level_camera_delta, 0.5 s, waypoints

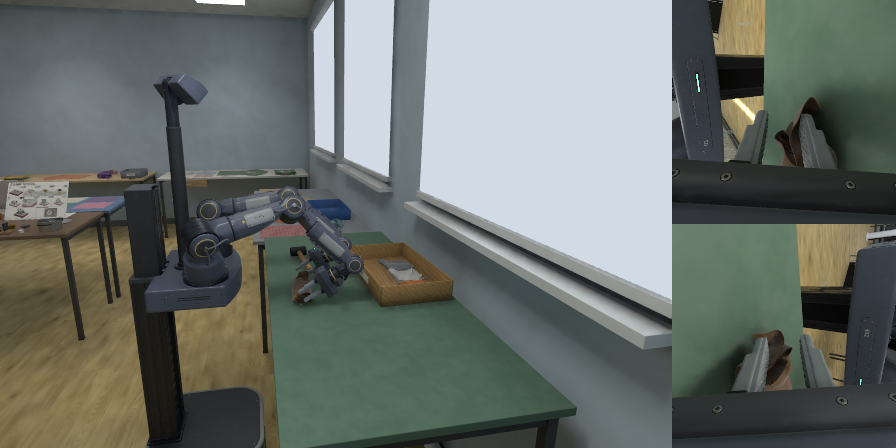R -120 644 1423, -85 52 -12, -51 -86 -7, 30. L -155 643 1661, -85 52 -12, 51 86 7, 30. Base. Camera 688, 0 25 97, 100 0 0

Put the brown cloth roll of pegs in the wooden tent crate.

R505496501501500497503 L504497501501500497503 B500500500
